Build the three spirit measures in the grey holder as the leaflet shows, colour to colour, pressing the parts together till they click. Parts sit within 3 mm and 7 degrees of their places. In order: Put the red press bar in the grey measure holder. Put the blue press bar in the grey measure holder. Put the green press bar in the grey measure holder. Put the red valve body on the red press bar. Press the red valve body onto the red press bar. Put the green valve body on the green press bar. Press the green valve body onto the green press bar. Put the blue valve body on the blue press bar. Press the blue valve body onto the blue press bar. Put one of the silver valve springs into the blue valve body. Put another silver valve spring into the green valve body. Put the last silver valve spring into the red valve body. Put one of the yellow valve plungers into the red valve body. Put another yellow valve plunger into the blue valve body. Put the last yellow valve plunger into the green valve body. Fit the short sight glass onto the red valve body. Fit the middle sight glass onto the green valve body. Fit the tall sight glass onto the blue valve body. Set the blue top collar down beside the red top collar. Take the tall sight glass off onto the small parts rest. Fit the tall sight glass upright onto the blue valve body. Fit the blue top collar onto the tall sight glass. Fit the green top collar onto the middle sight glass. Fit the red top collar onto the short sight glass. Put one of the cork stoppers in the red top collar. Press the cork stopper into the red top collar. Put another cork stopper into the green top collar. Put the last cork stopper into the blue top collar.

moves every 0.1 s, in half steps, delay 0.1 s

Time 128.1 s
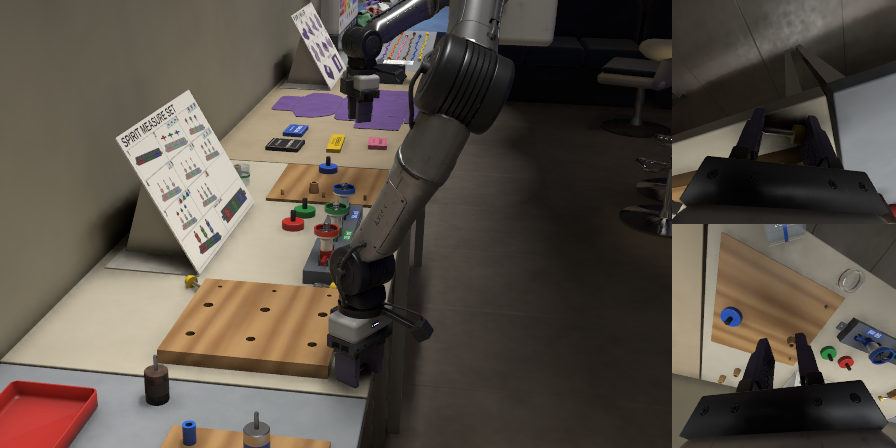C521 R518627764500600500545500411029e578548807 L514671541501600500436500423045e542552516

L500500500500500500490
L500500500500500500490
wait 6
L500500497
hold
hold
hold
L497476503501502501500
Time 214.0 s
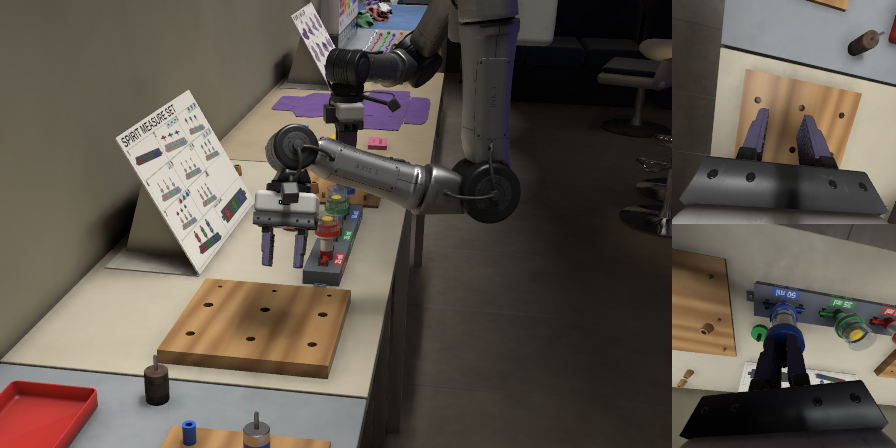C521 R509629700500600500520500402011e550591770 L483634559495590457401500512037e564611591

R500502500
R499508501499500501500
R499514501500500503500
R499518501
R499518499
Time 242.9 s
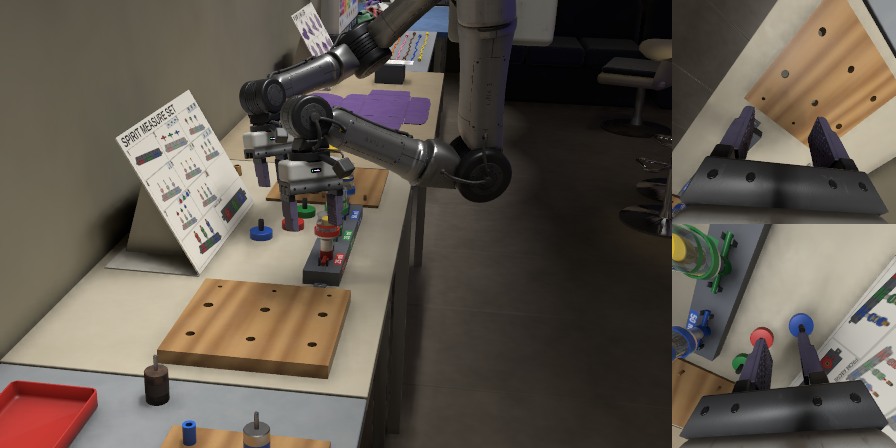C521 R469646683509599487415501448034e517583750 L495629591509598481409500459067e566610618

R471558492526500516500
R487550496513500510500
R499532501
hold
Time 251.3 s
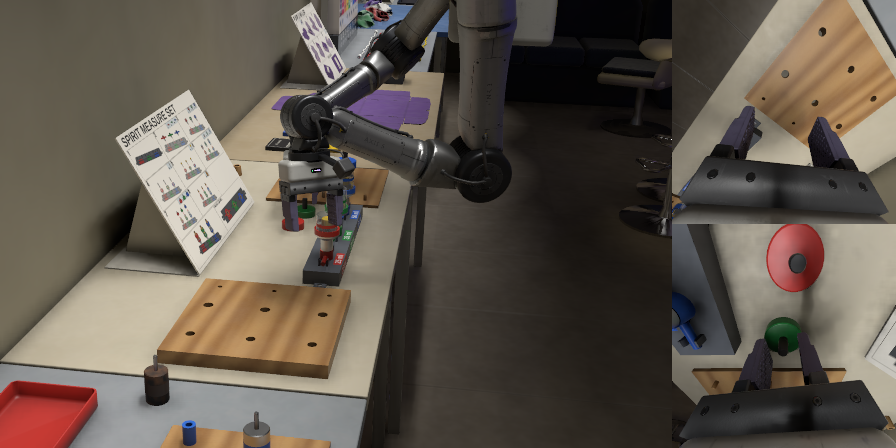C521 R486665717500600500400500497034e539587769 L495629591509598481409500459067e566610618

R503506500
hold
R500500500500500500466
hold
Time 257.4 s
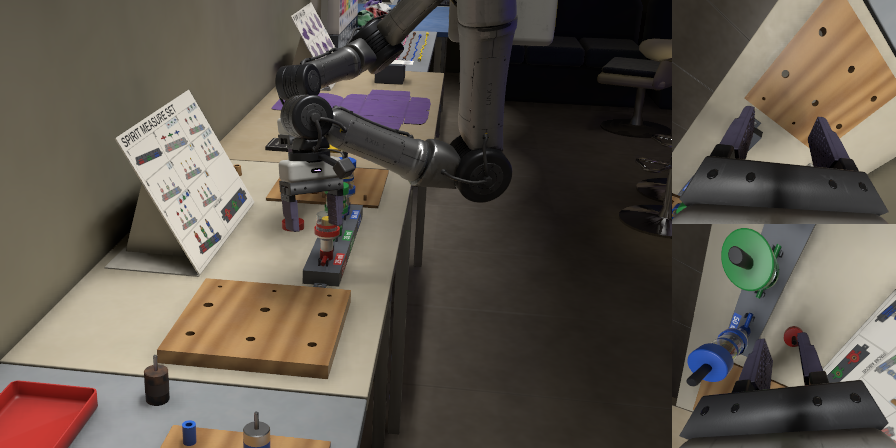C521 R485639691515597479418501443034e526582766 L495629591509598481409500459067e566610618

R463570545487476490500
R478564526493486496500e493504485
R489552512496492499500
R497530506
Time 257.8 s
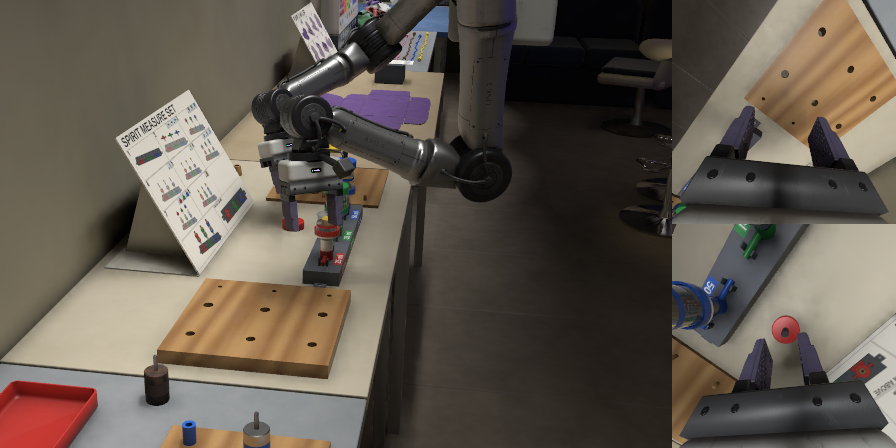C521 R479653698523594474425500434034e525583763 L495629591509598481409500459067e566610618

hold
R500502500
hold
R501502499
R506518494
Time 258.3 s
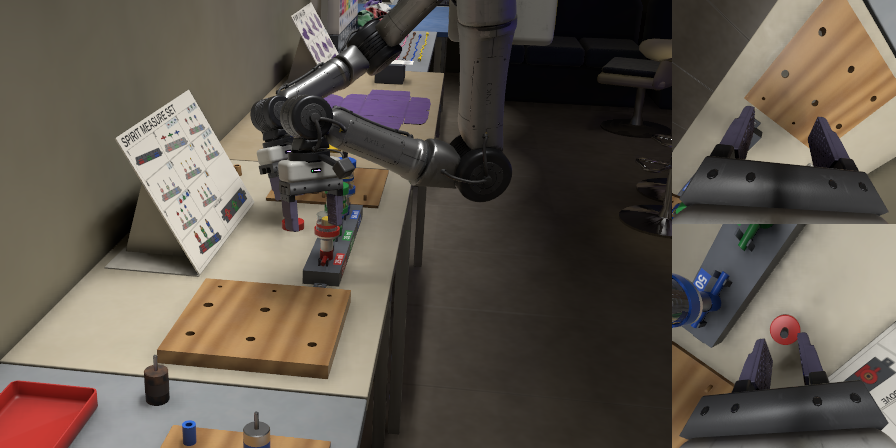C521 R479654698523594474426500433034e525583762 L495629591509598481409500459067e566610618

R508536491
R510542487
R510536490
R507530493
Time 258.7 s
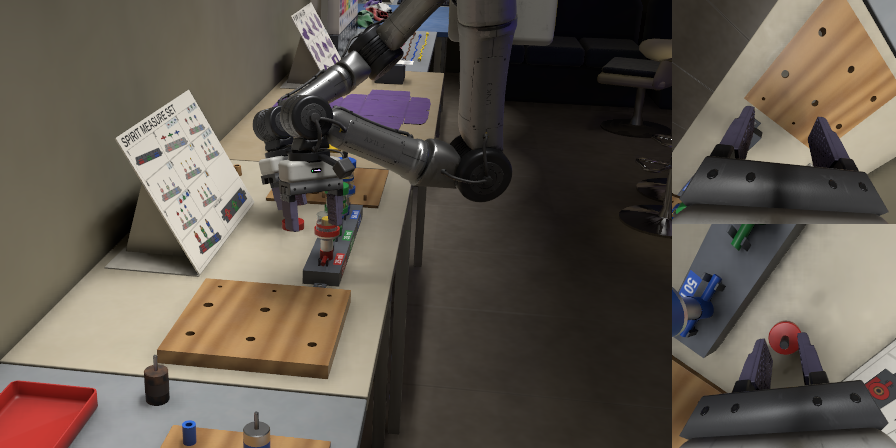C521 R481661696523594474426500433034e526586758 L495629591509598481409500459067e566610618

R506524494
hold
hold
R500500500500500500466
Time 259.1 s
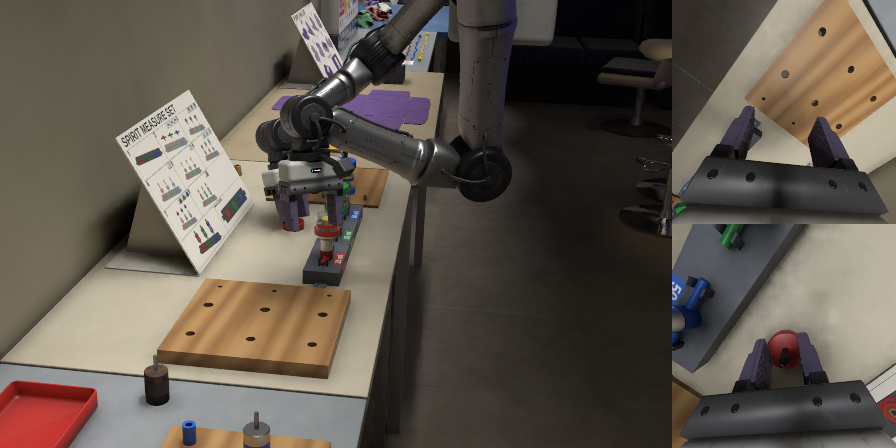C521 R482665695523594474426500433034e527588757 L495629591509598481409500459067e566610618

hold
hold
hold
hold
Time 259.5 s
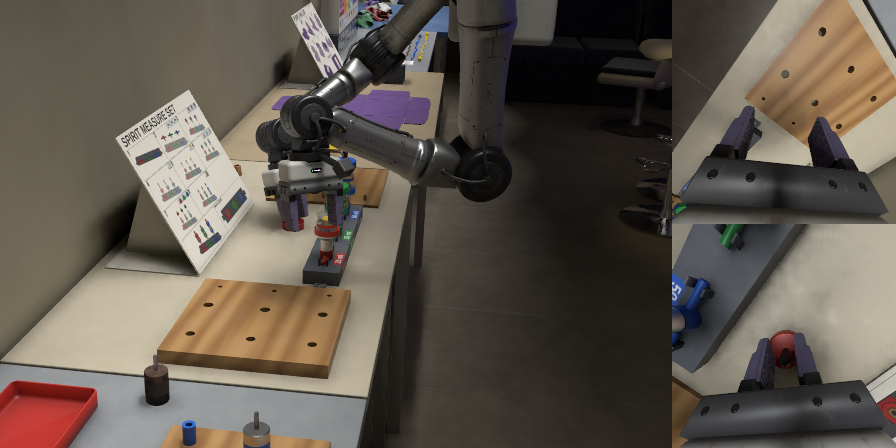C521 R482666695523594474426500433017e527588756 L495629591509598481409500459067e566610618

hold
hold
hold
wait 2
R500474500
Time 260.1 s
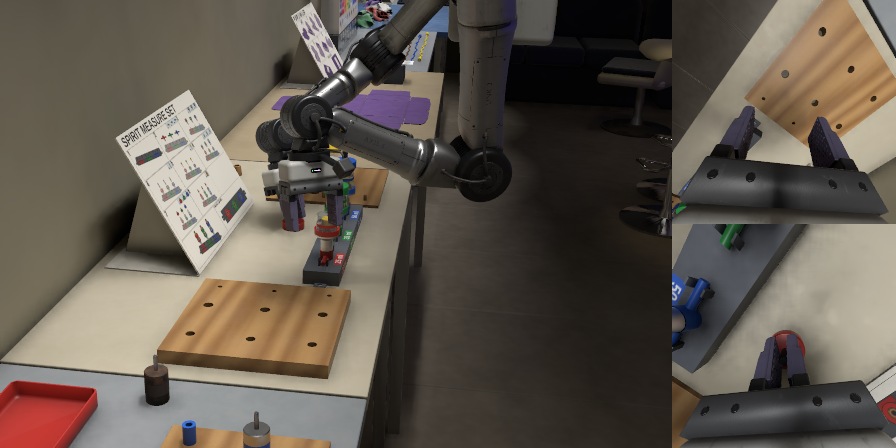C521 R482665695523594474426500433011e527588756 L495629591509598481409500459067e566610619

R499444501
R497414503
R497392500e487464543
R501382499e483458541
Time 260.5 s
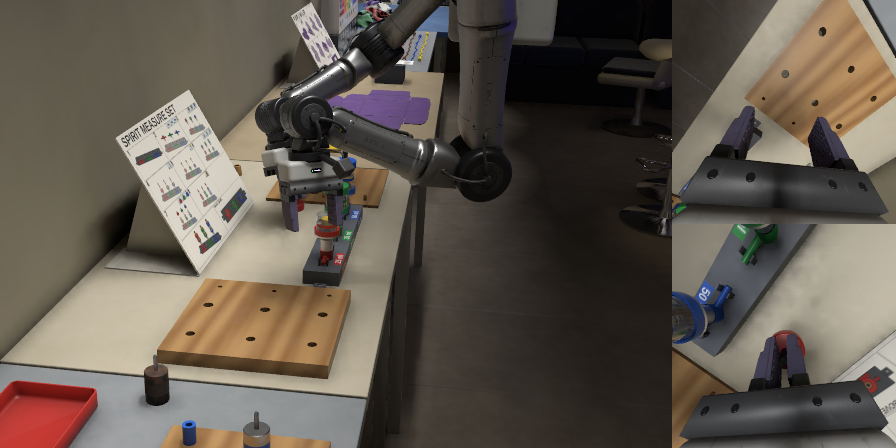C521 R482648695522594474425499433011e526582764 L495629591509598481409500459067e566610618

R504380493500498497500e481460532
R513394466500488497500
R522418433500476500500
R531454403500466500500
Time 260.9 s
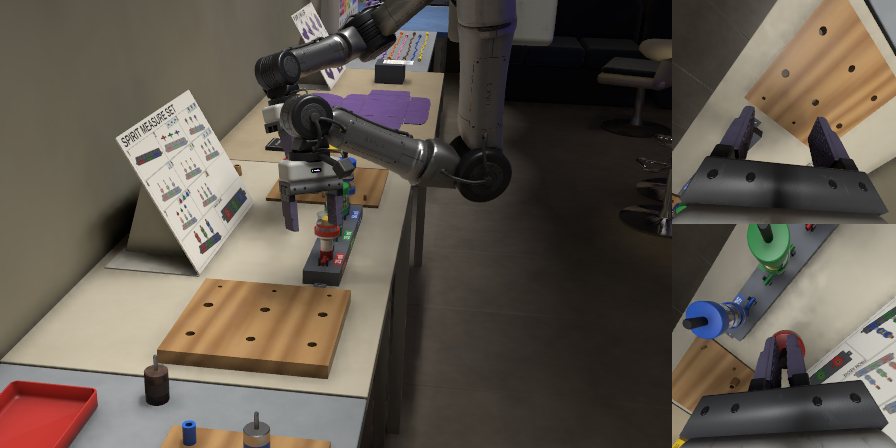C521 R485626688525594477432500427011e520576765 L495629591509598481409500459067e566610619

R538484390499462499500
R541500384499460499500
R539504386500460500500
R538504384500460500500e462506392
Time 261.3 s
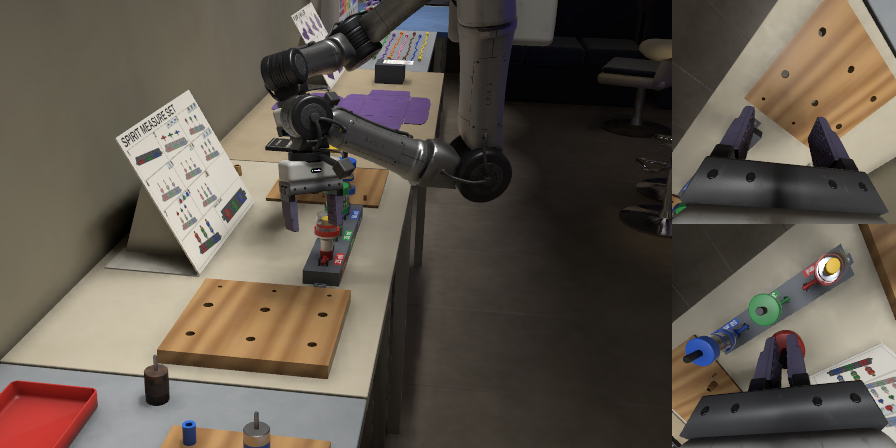C521 R493624664531594485456500410011e511580746 L495629591509598481409500459067e566610618

R538506387500460500500e466500391
R534514400500464500500
R528526419500472500500
R518538449500482500500
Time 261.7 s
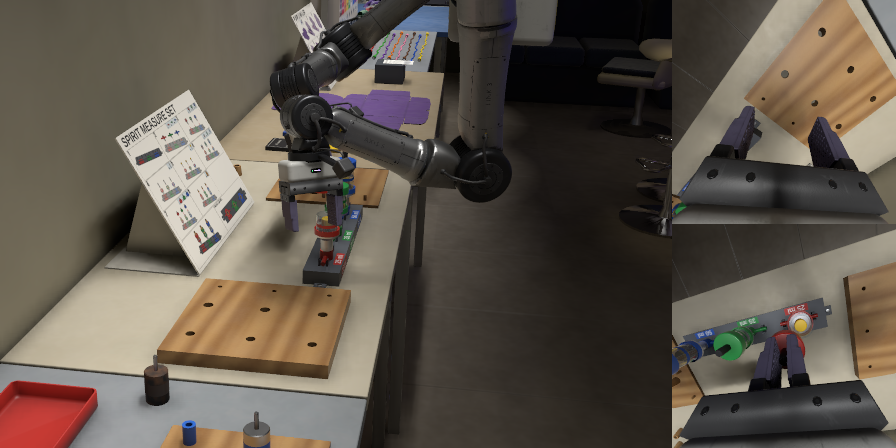C521 R501627642534594494481501402011e506580723 L495629591509598481409500459067e566610618

R509542476499490501500
R503528494
hold
hold
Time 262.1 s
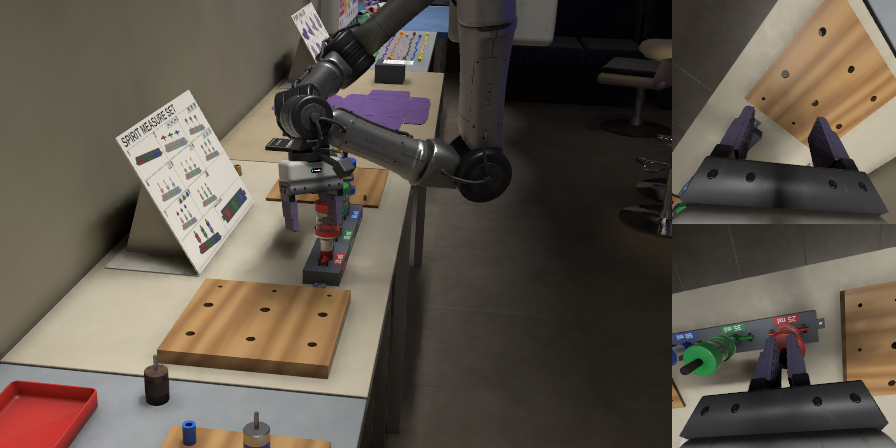C521 R502633639534594495486500401011e508582719 L495629591509598481409500459067e566610618

R500500500
R500502500
R500508500
R500514500500500503500
R500518500
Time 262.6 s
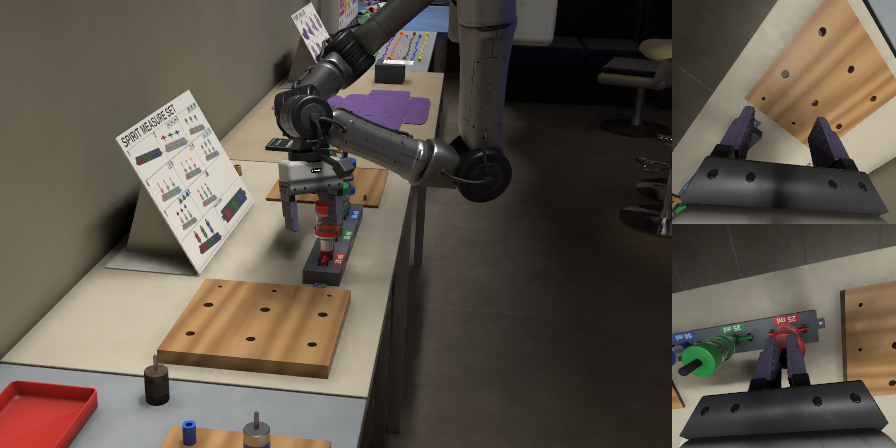C521 R502635639534594495486500401011e508583719 L495629591509598481409500459067e566610618

R500518500
R500518500
R503516500
R501518501
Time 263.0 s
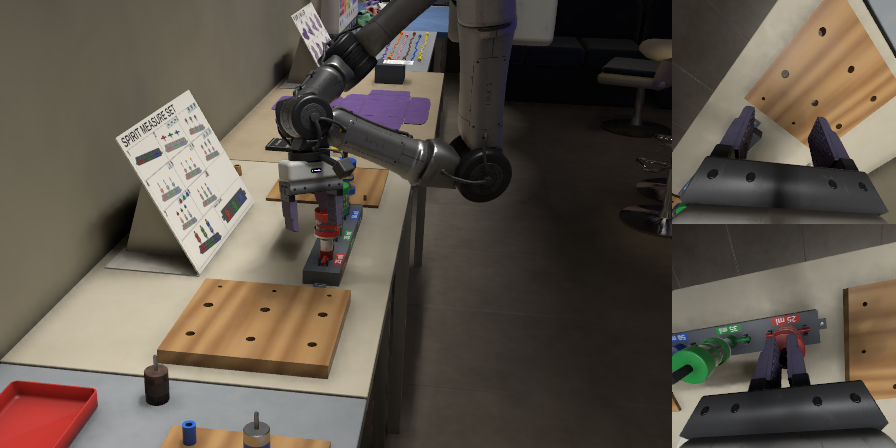C521 R502637638533594495486500401011e509583719 L495629591509598481409500459067e566610618

R504522501
hold
hold
hold
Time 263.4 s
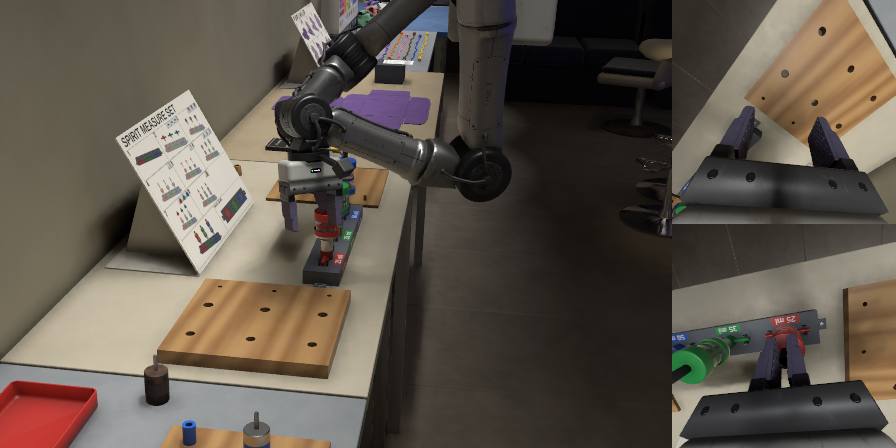C521 R502638638533594495486500401011e509583718 L494630591509598481409500459067e566610618

R503510503
R502502504501500501516
R500500503
R500500500500500500500
hold
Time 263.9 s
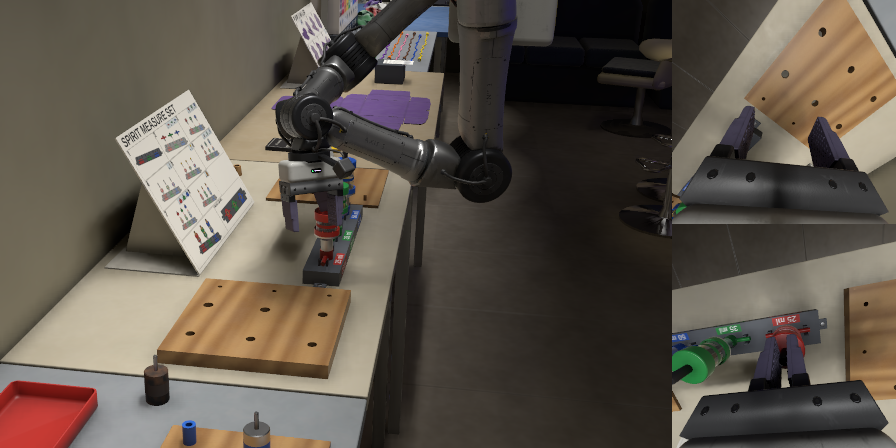C521 R502638638533594495486500401020e509584719 L495629591509598481409500459067e566610618

hold
hold
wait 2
R499472507500500500520
R498446520500502503500
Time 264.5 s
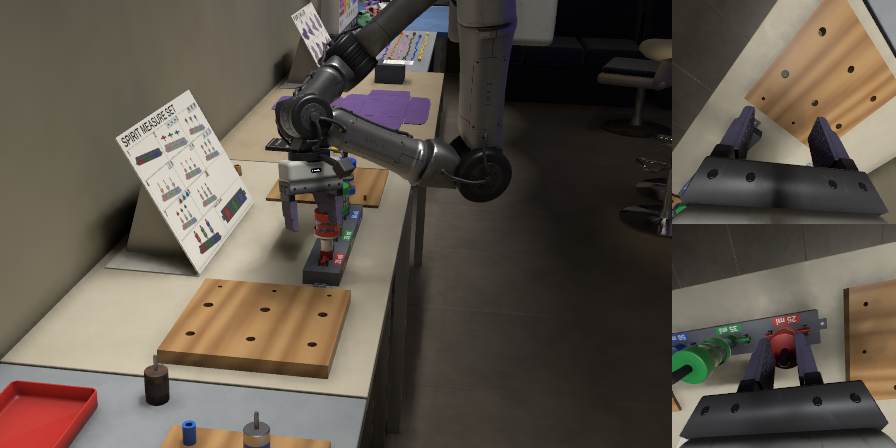C521 R502637639533594495486500401027e509583719 L495629591509598481409500459067e566610618

R492446558500504506500e486478564
R488460594502506507500e494478596
R488484618503508508500e509484613
R486502625502508510500e522486617
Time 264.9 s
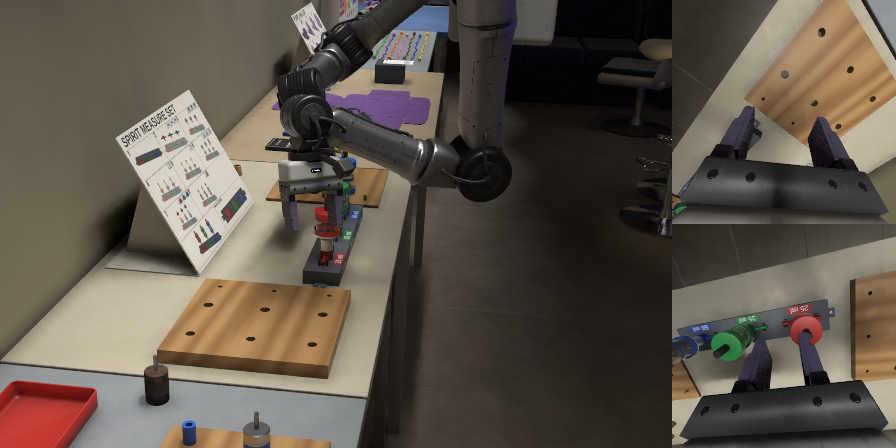C521 R500627653528596495482500402044e508579738 L495629591509598481409500459067e566610619

R486512625502508510500
R486512625505508510500
R486512625505508510500
R486512625502508510500
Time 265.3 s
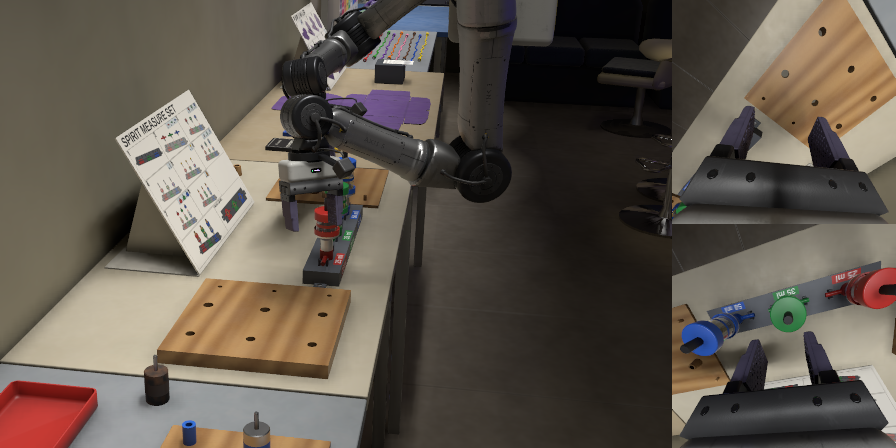C521 R497629681520598495476500403047e516575762 L495629591509598481409500459067e566610618

R486512625502510510500e552464596
R486510625505510510500
R485510626505508510500
R486512625505508510500
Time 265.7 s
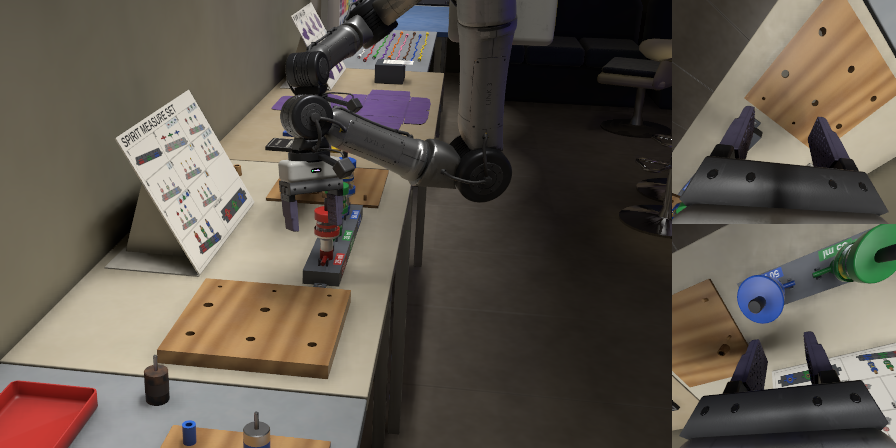C521 R494631708512599496470500405047e528567782 L495629591509598481409500459067e566610618

R486512625505508510500
R485512623503508511500
R485518621503508511500e551462548
R489530611503508508500
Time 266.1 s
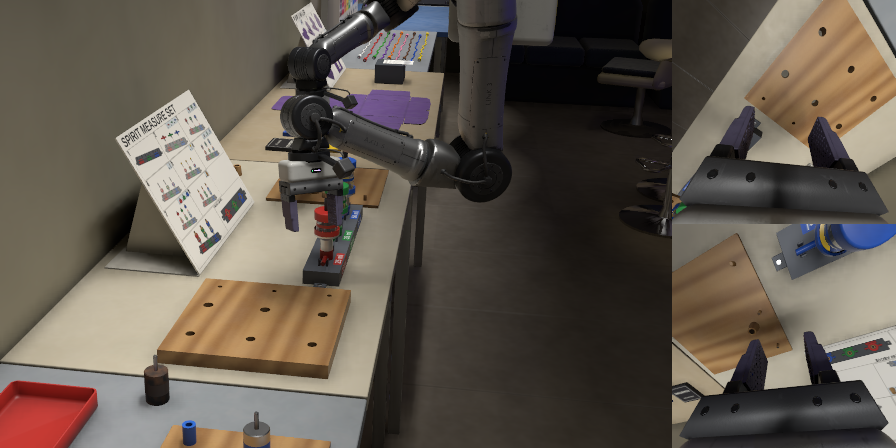C521 R491634735504600498464500407047e541559795 L495629591509598481409500459067e566610618

R492544581503506506500
R496558548
R496566521503500503500
R497568509
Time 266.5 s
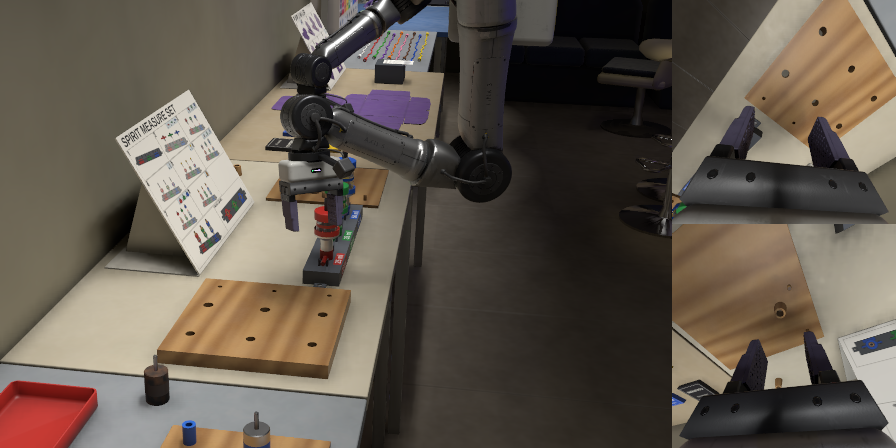C521 R489644751501600499461500408047e544560796 L495629591509598481409500459067e566610618

R500564503
R500552500
R500528500
R500508500
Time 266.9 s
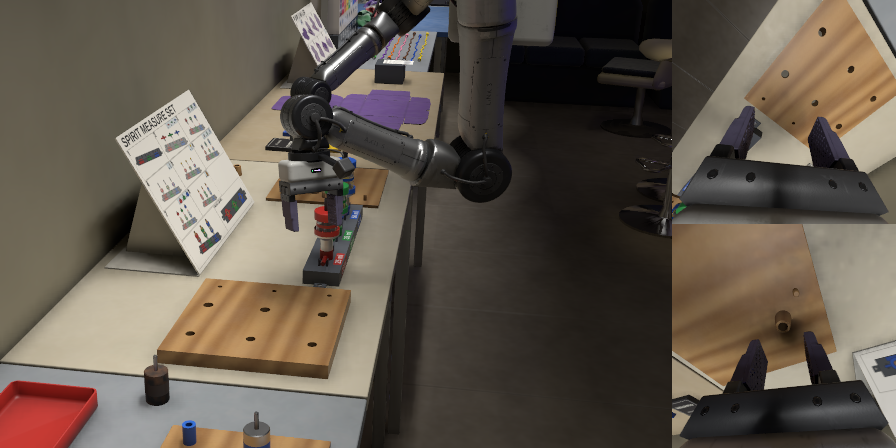C521 R489657751500600500461500408047e543566792 L495629591509598481409500459067e566610618

hold
R500500500
R501504499
R501528499
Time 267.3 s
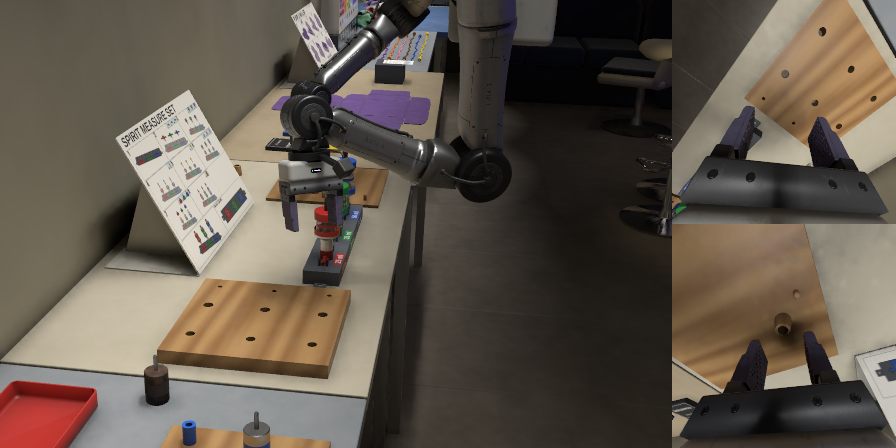C521 R489657751500600500461500408047e543566792 L495629591509598481409500459067e566610618

R500552500e490522479
R501554499e488522478
R500540500
R500520500
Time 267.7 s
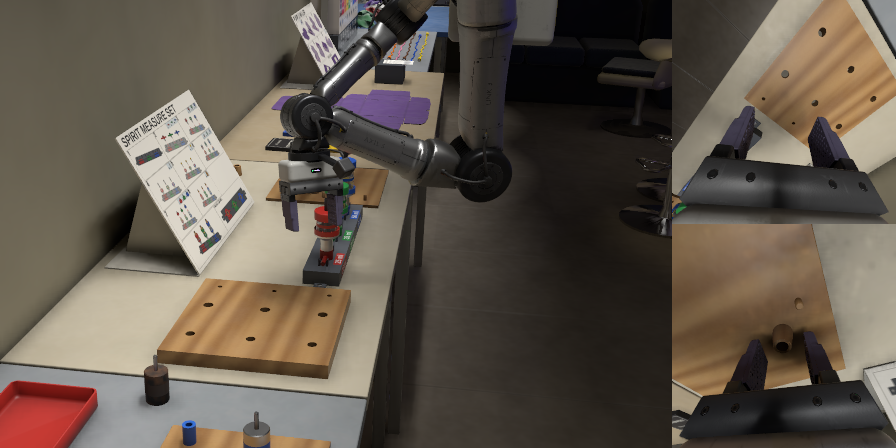C521 R489667751500600500461500408047e541571787 L495629591509598481409500459067e566610618

R500506500
hold
R500500500500502500460
R500500500500502500460
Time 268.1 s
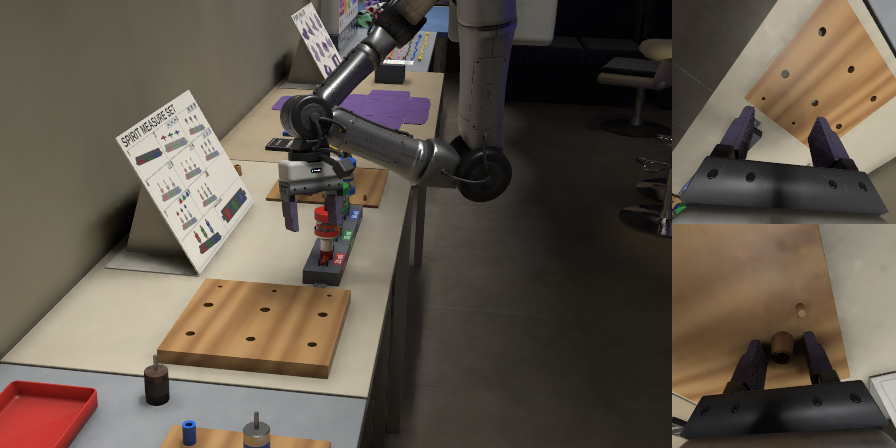C521 R489669751500600500460500408047e541571787 L495629591509598481409500459067e566610618

R500500500500500500460
R500498500500500500460
R500498500500500500465
R500500500
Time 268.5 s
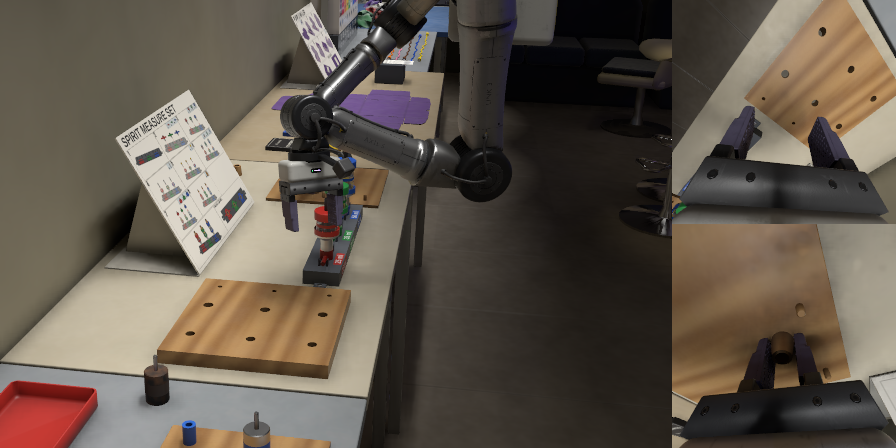C521 R489669751500600500460500408024e541571787 L495629591509598481409500459067e566610618

hold
hold
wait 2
R500472500
R501442496
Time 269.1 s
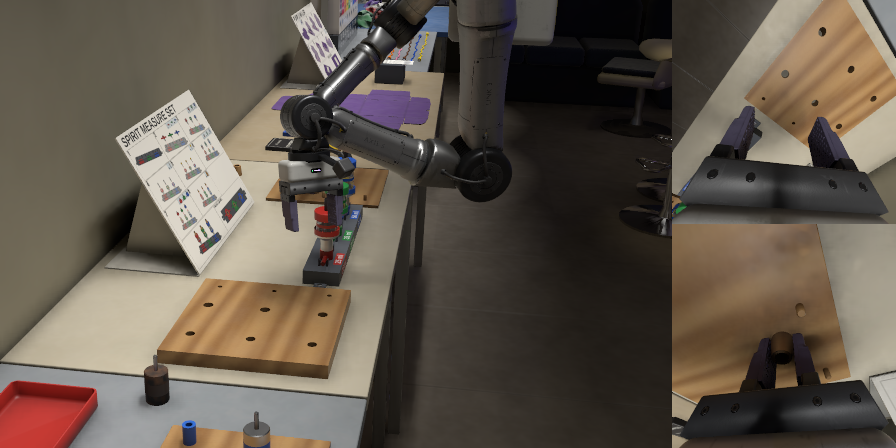C521 R489666751500600500460500408024e542570788 L495629590509598481409500459067e566610618

R501416482500498500500
R503406456499494499500
R504420424499490499500e482480505
R507442399500488500500e466500484
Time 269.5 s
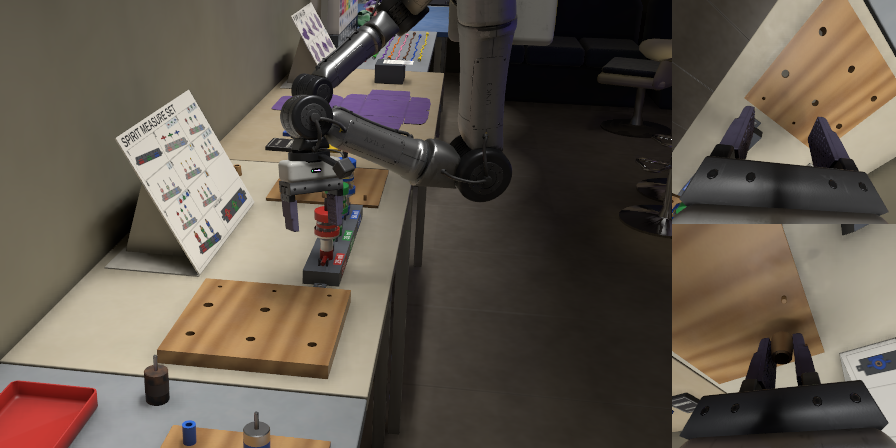C521 R490648742500600500464500407024e542564792 L495629591509598481409500459067e566610619

R508456384500488500500
R508462381500488500500
R507464382500488500500
R508464381500486500500
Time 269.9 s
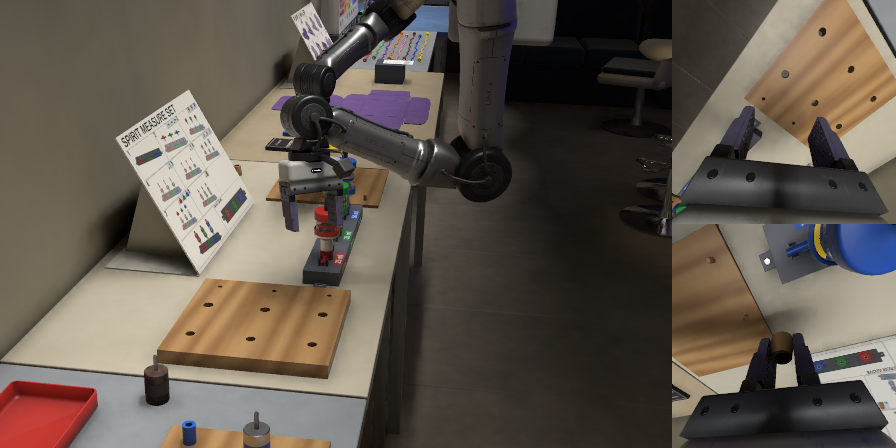C521 R491639717500600500473500404024e532569783 L495629591509598481409500459067e566610618

R510466382499486499500e442524434
R510466382499488499500e439520428
R507464382500488500500
R507464382500486500500
